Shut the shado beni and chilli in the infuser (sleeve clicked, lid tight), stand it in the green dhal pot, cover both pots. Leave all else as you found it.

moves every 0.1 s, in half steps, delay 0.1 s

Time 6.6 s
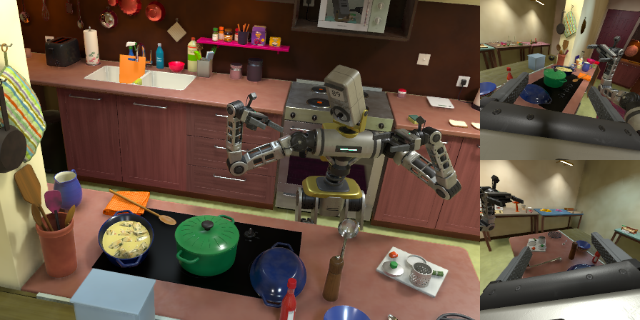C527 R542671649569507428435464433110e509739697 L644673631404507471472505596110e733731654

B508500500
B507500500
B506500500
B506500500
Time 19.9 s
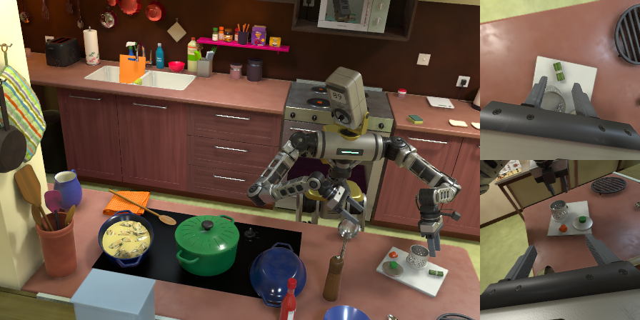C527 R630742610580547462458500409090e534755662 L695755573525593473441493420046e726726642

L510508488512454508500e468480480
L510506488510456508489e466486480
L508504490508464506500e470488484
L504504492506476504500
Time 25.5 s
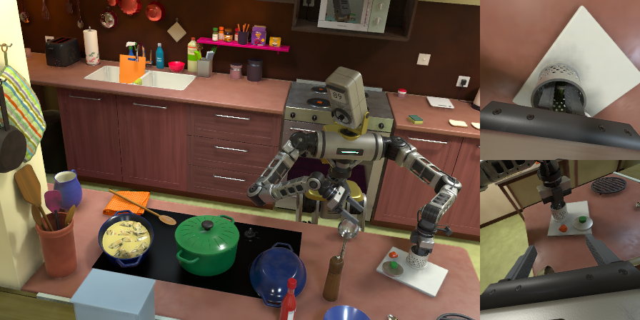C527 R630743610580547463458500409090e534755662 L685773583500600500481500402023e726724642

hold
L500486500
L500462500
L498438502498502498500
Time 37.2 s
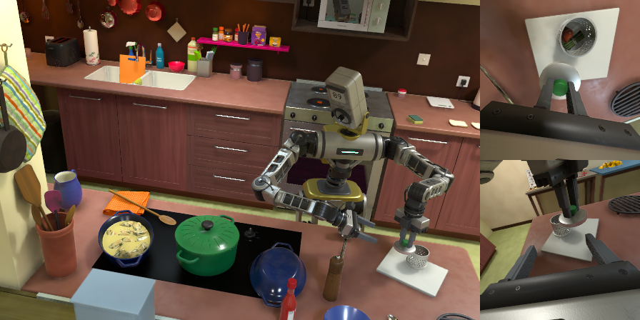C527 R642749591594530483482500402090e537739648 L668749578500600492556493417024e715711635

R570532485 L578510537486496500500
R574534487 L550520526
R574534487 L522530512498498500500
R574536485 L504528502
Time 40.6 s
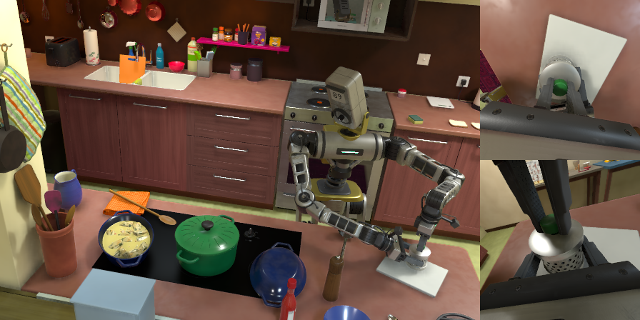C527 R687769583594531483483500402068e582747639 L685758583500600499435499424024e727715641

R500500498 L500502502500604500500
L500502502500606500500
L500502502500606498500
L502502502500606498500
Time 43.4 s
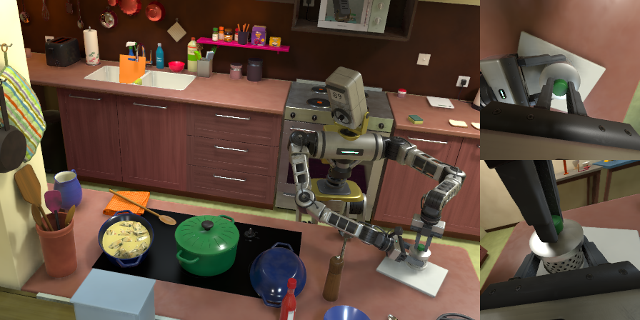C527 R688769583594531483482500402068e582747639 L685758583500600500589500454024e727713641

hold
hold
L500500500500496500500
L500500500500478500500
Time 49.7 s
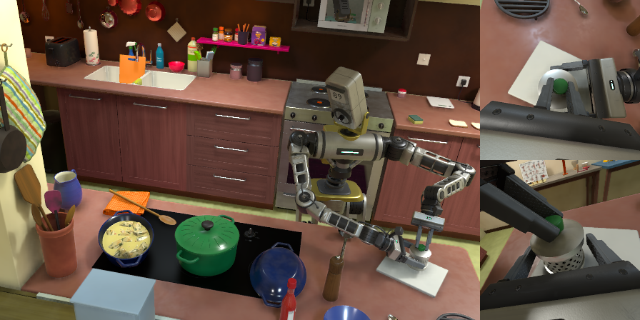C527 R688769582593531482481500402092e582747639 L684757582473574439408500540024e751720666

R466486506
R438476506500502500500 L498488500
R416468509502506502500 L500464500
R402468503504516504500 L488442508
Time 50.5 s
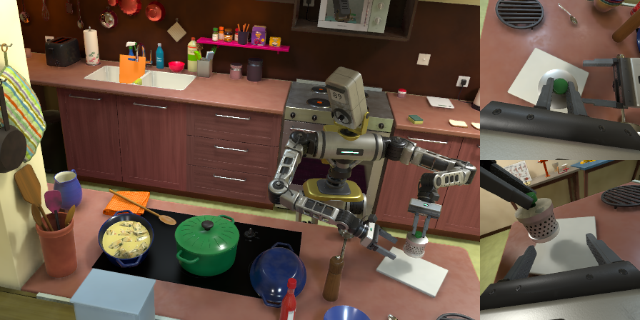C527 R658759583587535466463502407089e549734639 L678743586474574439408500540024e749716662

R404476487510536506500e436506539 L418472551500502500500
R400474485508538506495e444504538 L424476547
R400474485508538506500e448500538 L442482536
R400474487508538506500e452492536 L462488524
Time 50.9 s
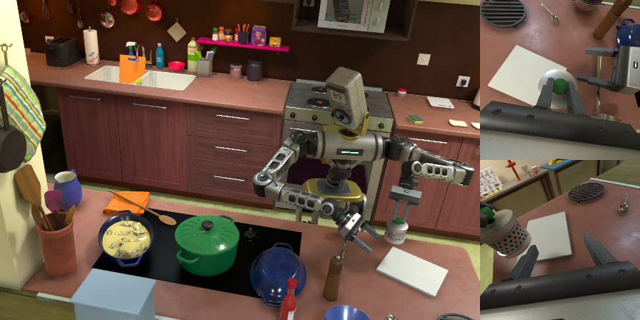C527 R637754580574541447440505420084e535733647 L661737597473575439408500540024e742714653

R400476489508536508500e456488534 L482494510
R400476489508536508496e462482530
R400476489508538506500e466480528
R398474489508538506500e466474528
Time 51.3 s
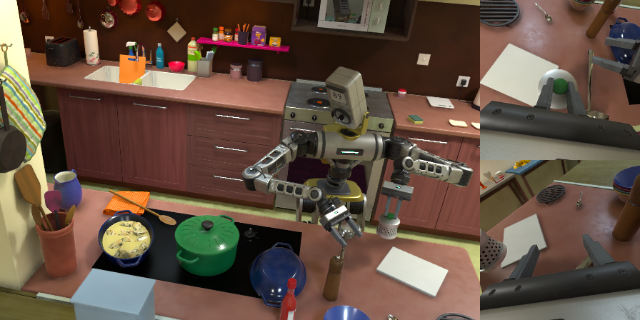C527 R615748578555549432420506440080e525730654 L655735600473575439409500540024e738712650

R398474489508536508500
R396474491508536508496
R396474491508536506500
R396474493508536506494
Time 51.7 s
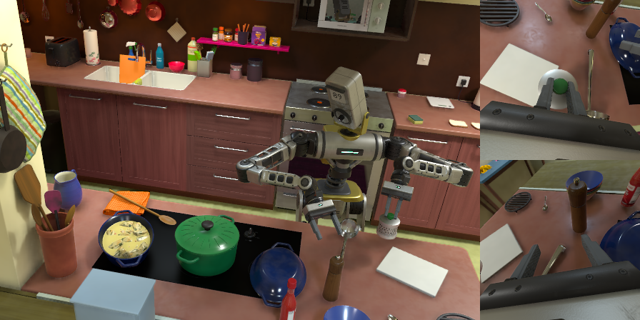C527 R592742575531555423406504465076e518725661 L656735600473575439409500540024e738712650

R394474493508536508500
R402474493506532508500
R422480495504526506500e490480512
R446486496504518504500
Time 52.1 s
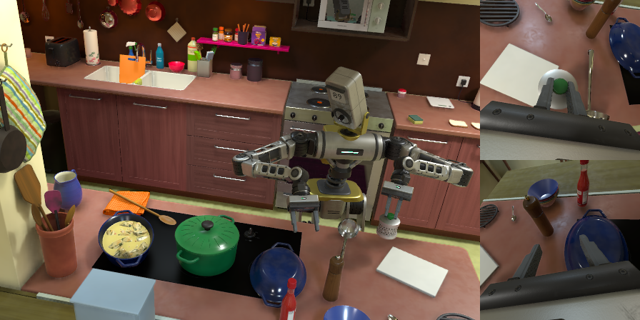C527 R567736574506560421400500493070e513719666 L656735600473575439409500540024e738712650

R474494498502510502500
hold
R502500500500500500500
hold
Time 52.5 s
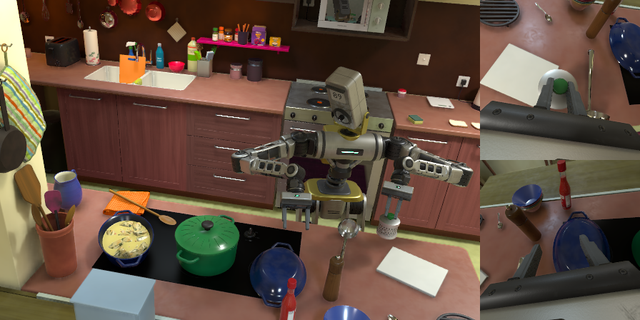C527 R562735573500561421400499500070e513719666 L656735600473575439409500540024e738712650

hold
R500500500 B500500499
B500500496
B500500490
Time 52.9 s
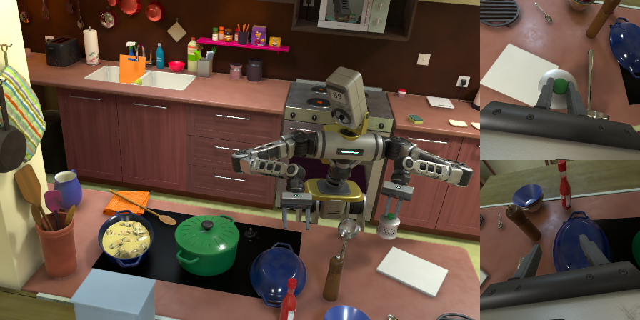C527 R562735574500562421400499499070e513719666 L655735600473575439409500541024e738712650

B500500483
B500500476
R498500502 B500500471
B500500465
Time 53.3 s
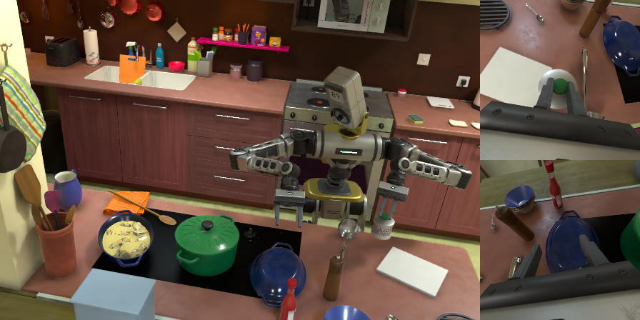C527 R554735578495562421400499505070e511719672 L649735598469575441411500546024e735712645

R498500500 L498498502 B500500459
B500500454
B500500449
R500500502 L500500500 B500500444
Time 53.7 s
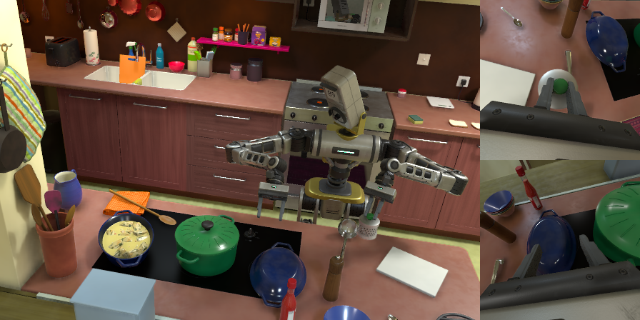C527 R536735589485562423402499518070e506719687 L633735597462575445418500557024e725712633

B500500439
L498500500 B500500435
B500500431
B500500428
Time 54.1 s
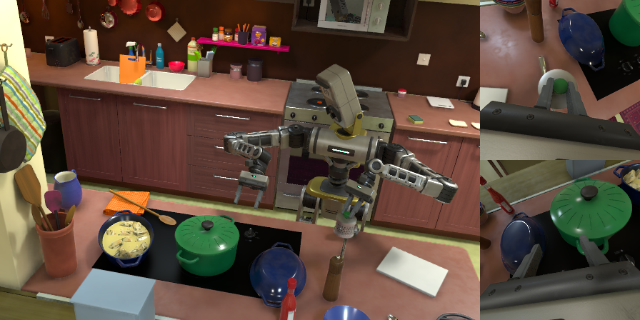C527 R511735613469562428408499539070e503719718 L607735600451575455432500573024e703712613

R498500500 B500500425
B500500422
R500500502 L500498500498502502500 B500500420
B500500418
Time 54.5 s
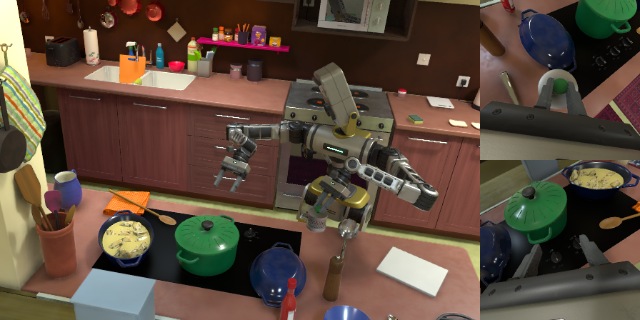C527 R492735640455562435418499557070e505719741 L583735608443574466449500586024e683712603

L502498502500500500500 B500500417
L500500502 B500500416
B500500415
B500500415
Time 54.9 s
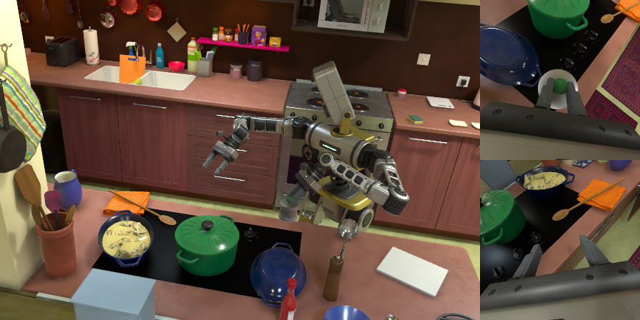C527 R476735683438562451437499578070e519718780 L554735626435574484476500597024e645713592

B500500416
B500500417
B500500419
B500500421
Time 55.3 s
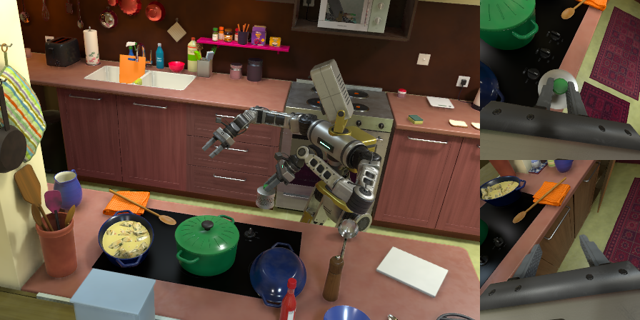C527 R473735719429562466456499590070e533718800 L536736646433574498498500600024e621713592

B500500423
B500500425
B500500429
L502498498 B500500432
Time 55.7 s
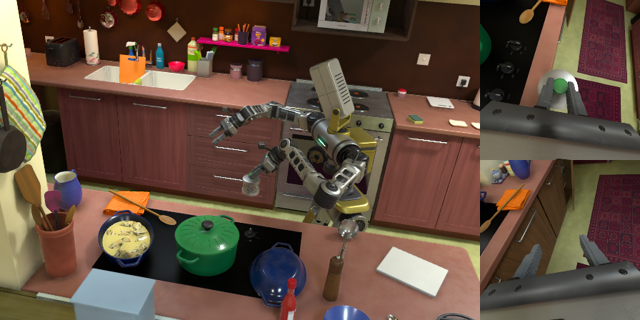C527 R478735760423562485481499598070e561718825 L521736673435574516523500597024e585713601

B500500436
B500500441
R498500498 B500500446
B500500451
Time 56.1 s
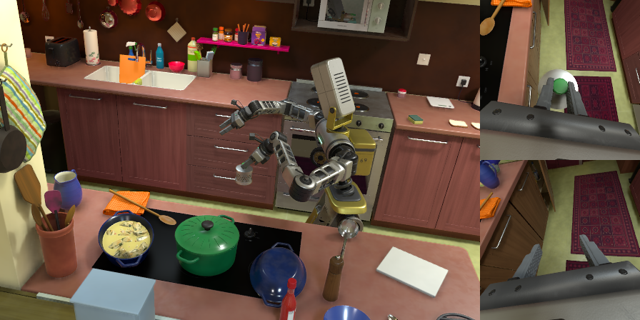C527 R487735784421562498497499600070e577718834 L515735692438574526539500592024e569713608

B500500456
B500500461
B500500466
L500500498 B500500472
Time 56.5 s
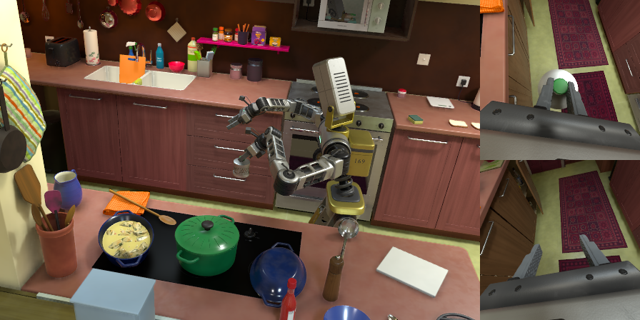C527 R497735802422562508510499599070e593719841 L513735707442574534551500586024e555713618

R500500498 B500500479
B500500486
B500500492
R498500498
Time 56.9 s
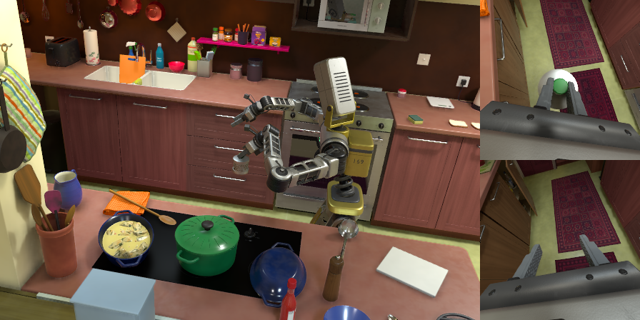C527 R502735810422562513516499599070e602719843 L513735714444574537556500583024e549713623

hold
R500500500 L500498498
hold
hold
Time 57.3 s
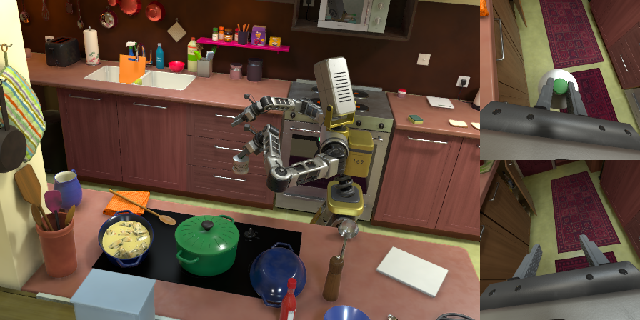C527 R502735810422562513516499599070e602719843 L512735714444574537556500583024e548713624

hold
B502500499
B512500495
B527500489
B542499484
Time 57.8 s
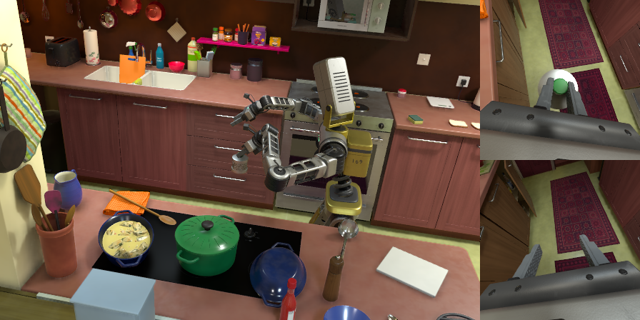C527 R501734812422561514517499599070e601719844 L510735715444574538557500582024e546713624

B551499480
B552499479
B546499482
B534500487
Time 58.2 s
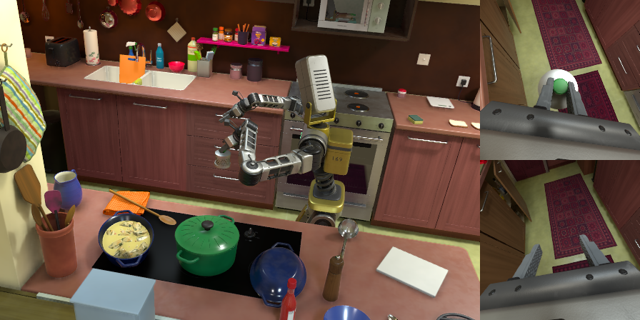C527 R485735824423562519523499597070e588719849 L488735727447574541561500579024e521713633

B518500493
B504500500
B498500509
B498500519
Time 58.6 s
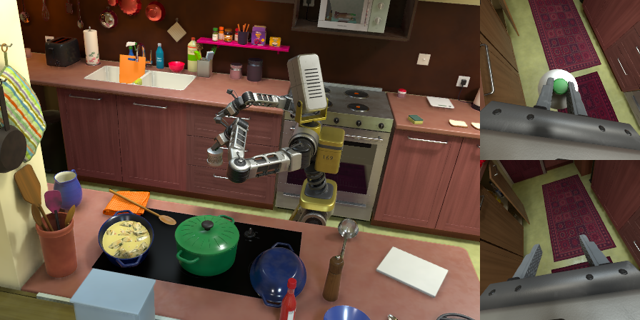C527 R479735826423562519524499597070e581719852 L482735730447574542562500578024e510713637

B499500528
R496500498 L498500498 B500500537
B501500545
R500500498 B501500552
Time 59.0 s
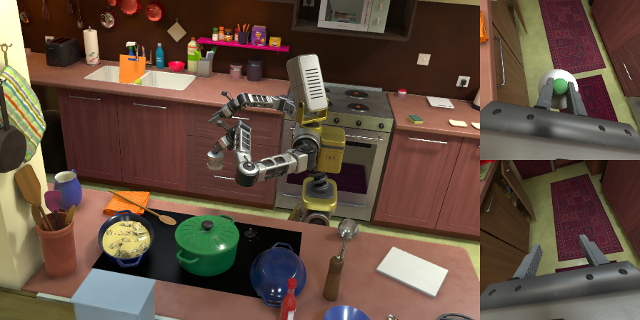C527 R471735815422562512515499599070e572719850 L482735719444574537555500584024e517713630

L500500498 B500500559
R500500498 B500500565
B500500570
L500500500 B500500574
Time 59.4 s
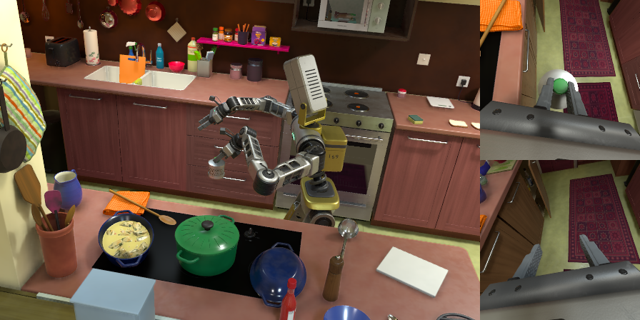C527 R456735789421562498496499600070e550719842 L485735696438574526538500592024e535713617

B500500578
B500500580
B500500581
B500500581
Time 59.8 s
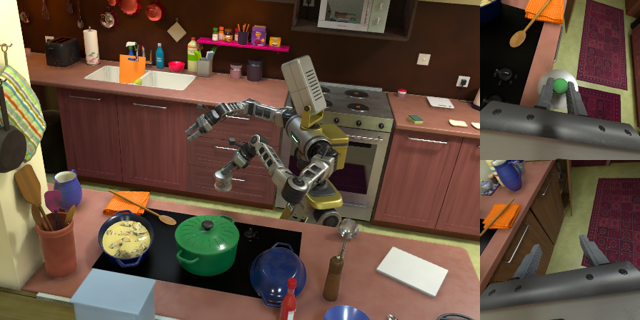C527 R444735752424562479473499596070e524719827 L495735670434574510515500599024e562713604

B500500579
B500500577
B500500574
B500500570
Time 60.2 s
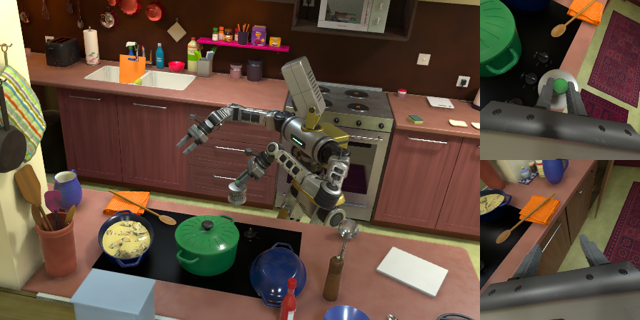C527 R442735714431562462451499587070e501719805 L511735646433574494491500600024e592713598

B500500564
B500500558
B500500551
B500500544
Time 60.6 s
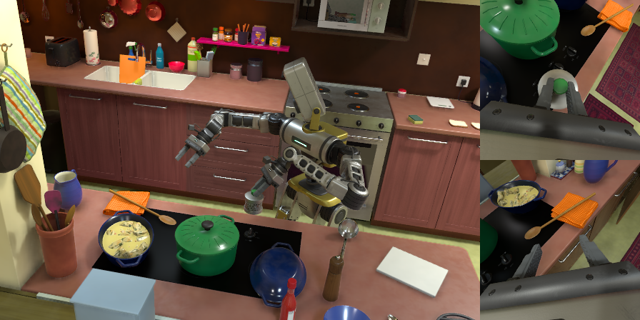C527 R447735684440562449435499576070e487719784 L527735630435574482473500596024e617713599

R500500502 B500500536
L498500502 B500500527
B500500517
R498500504 L498500502 B500500508
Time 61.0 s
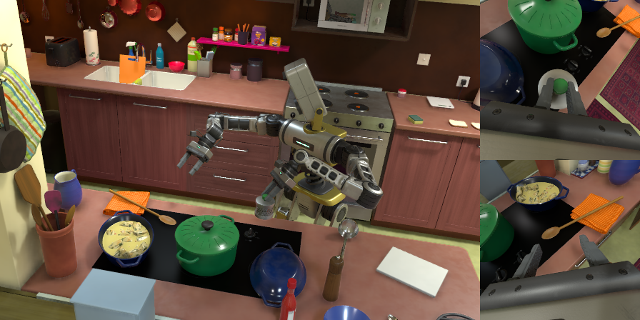C527 R452735668445562443427499569070e480719769 L537735623438574475463500593024e632713602

hold
hold
hold
hold
R510498476498496500500 L488492486500496500500
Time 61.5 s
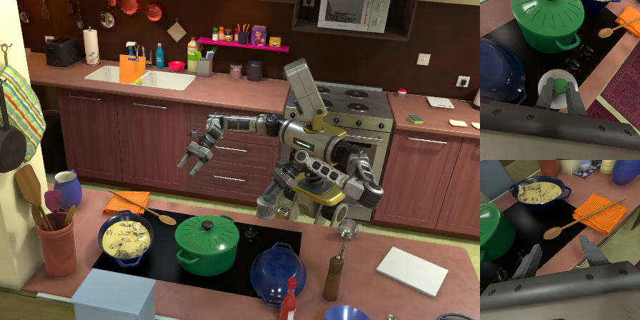C527 R452735668446562443427499569070e480719769 L537735623438574475462500593024e632713602

R522498450498494502500 L476484472500490500500
R533496422496490504500 L468478462500488500500
R541494406494488502500 L466476460500488500500
R543494400494486502500 L464474458500486500500
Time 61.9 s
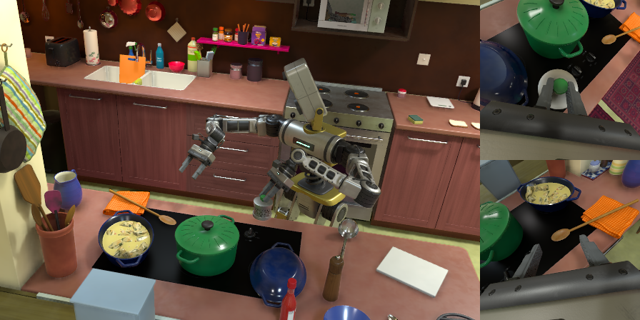C527 R457734655448559438423500564070e479721756 L532732616440574471456500590024e626711602

R543494398494486504500 L466476458500486502500
R545494396494486504500e509502412 L470478464500488502500
R547494396494486504500e513498416 L476482472500490500500
R545494398494486504500e519498416 L486490484
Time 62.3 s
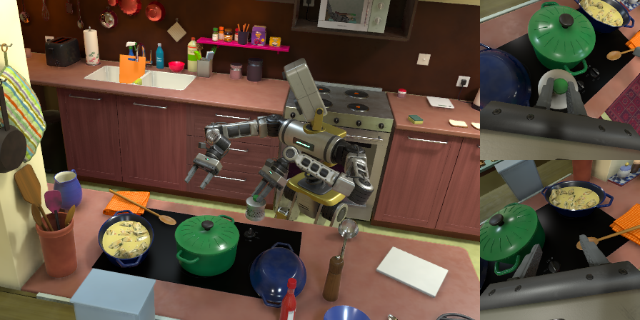C527 R466733636453556432418500557070e480722741 L525728609443574466449500586024e621709603

R543494398492486504500e525500416
R545494398492486504500 L500498500498500502500
R545494400494486502500
R543492402494486502500 L500500500500500500500
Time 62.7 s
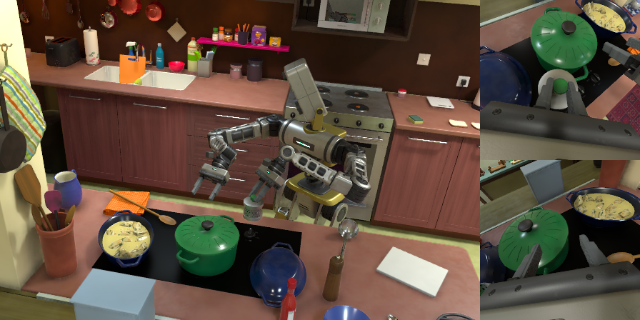C527 R475732613459552425412500548070e485721723 L524726607443574464447500584025e619708603

R541494406494486504500
R533496424494490504500
R524496446496492502500
R512496472
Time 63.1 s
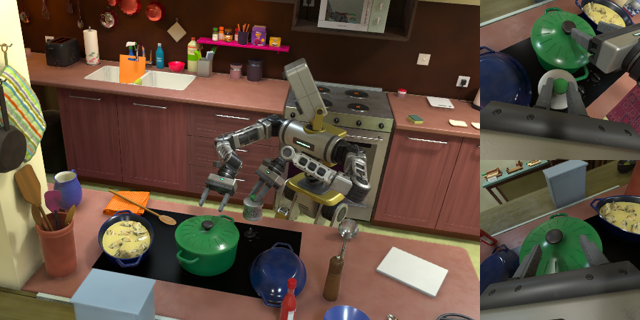C527 R484731593465548419408500540070e494720707 L524727607444574464446500584025e619708603

R504498492
hold
hold
hold
hold
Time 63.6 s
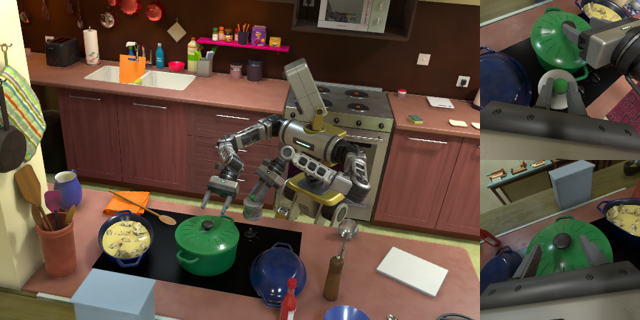C527 R486730589467547418407500538070e497719704 L524727607443574464447500585025e619708603

R494516488
R490532474
R486542462
R482542458
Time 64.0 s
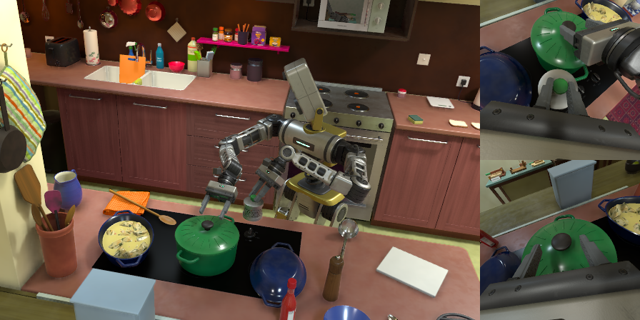C527 R484736584467547418407500538070e501721701 L524727607444574464446500584025e619708603

R484536462
R490526472
R494512484
hold
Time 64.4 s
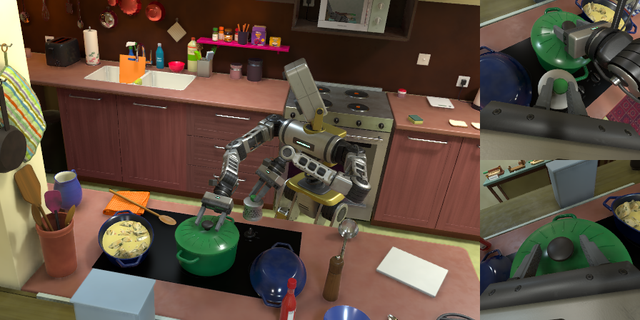C527 R481742578467547418407500538070e507721694 L524727607443574464446500584025e619708603

hold
R500498502498500500460
R500500502500500500460
R500502500500500500465
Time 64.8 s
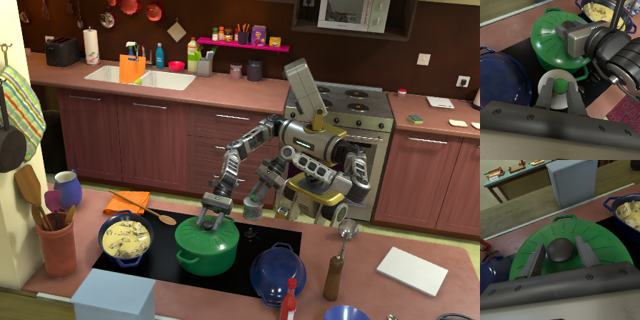C527 R481742578467547418407500538044e507721695 L524727607443574464447500585025e619708603

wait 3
R500486498
R500468500
R500440504
R498424516498502502500
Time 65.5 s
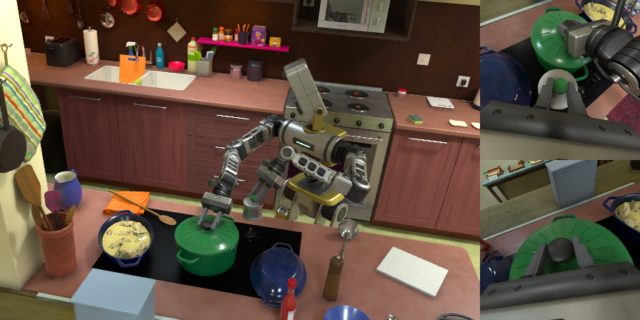C527 R481739578467548419408500538044e507718695 L523727606444574464446500584025e619708603

R484438552498504502500
R467466588498508500500
R457486608498510500500
R459490610498508500500 L498498500
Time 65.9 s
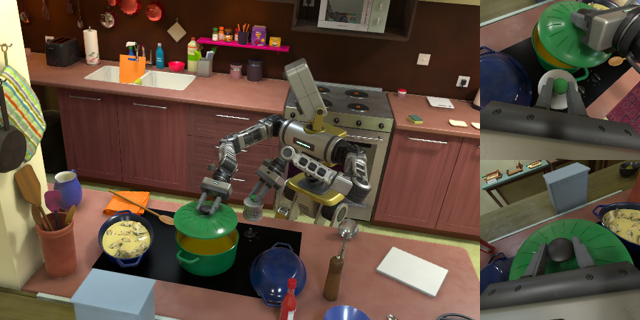C527 R477729588464548420409500541044e497718703 L524727607443574464447500585025e619708603

R463490608498508500500e443512596 L482498486
R461490608498508500500e453508594 L458498474
R461492606498508502500e461504596 L436498463
R463494600498510502500e471502588 L424498453
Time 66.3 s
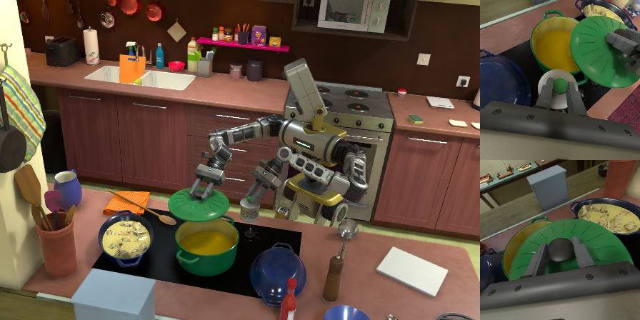C527 R469729612459548422412500547044e485721724 L519727604444575464446500584025e616708604

R471492580498508500500e481502574 L418498447
R480492558498504500500e488500554 L416498447
R490494532 L418498449
L420496451
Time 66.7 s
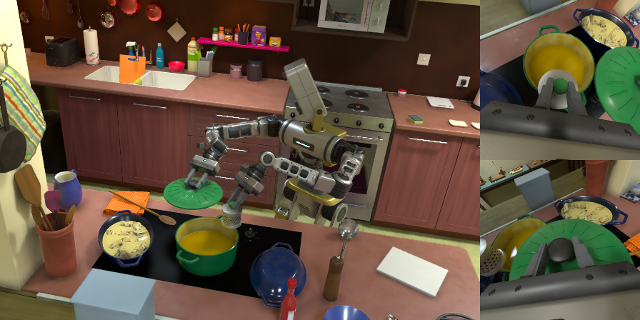C527 R462729630455547424414500551044e480721741 L499727591444575465447500585025e597706611

R500492502 L434496457
L452496468
L476496484
hold
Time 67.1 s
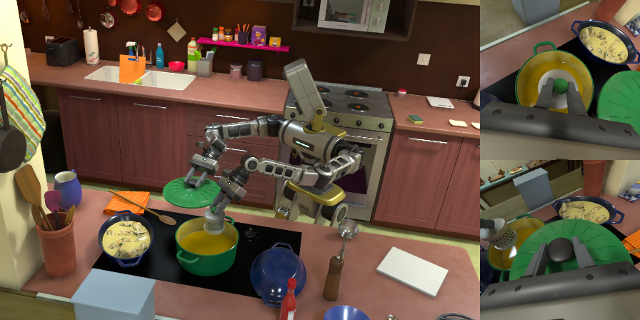C527 R462728630455547424414500551044e480721742 L486727583444575464447500585025e585704620

hold
hold
hold
hold
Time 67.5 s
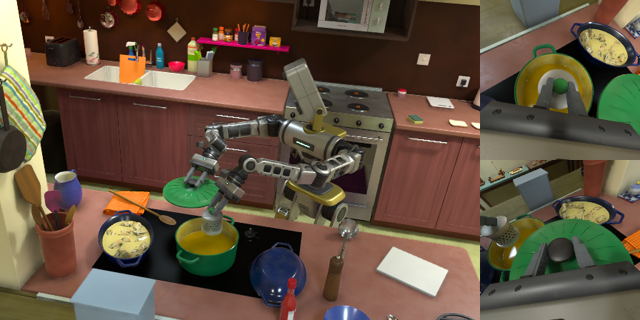C527 R462728630455547424414500551044e480721742 L485727582444574464447500584025e584704621

hold
R502492502 L502496504
hold
hold
hold
